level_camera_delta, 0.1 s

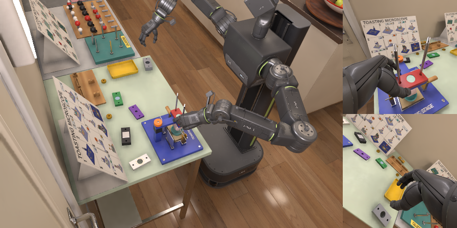R -55 847 1174, 0 100 0, -88 0 -47, 40, tips 12 12 104, 20 66 105, 5 66 105, -8 34 55, -18 33 50. L 101 896 734, -24 81 54, 92 1 39, 33, tips 13 -8 105, 12 -70 105, 5 -37 62, -9 -34 54, -18 -33 49. Base. Camera 1046, 5 76 64, 100 -6 0

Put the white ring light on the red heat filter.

R500500500500500500501t500500500i500500500m500500500r500500500l500500499 L507459467483500493499t500500500i500500500m500500500r500500502l501500500 B500500500
